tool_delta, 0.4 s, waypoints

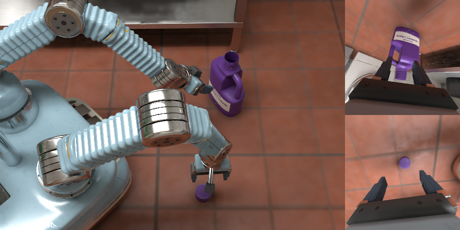R 82 1154 447, -1 100 0, -100 -1 -6, 88. L 70 1081 748, 53 76 38, -60 2 80, 55. Camera 1341, -3 86 50, 100 3 0

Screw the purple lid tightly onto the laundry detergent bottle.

R499512609500500448500 L494452592506455508500
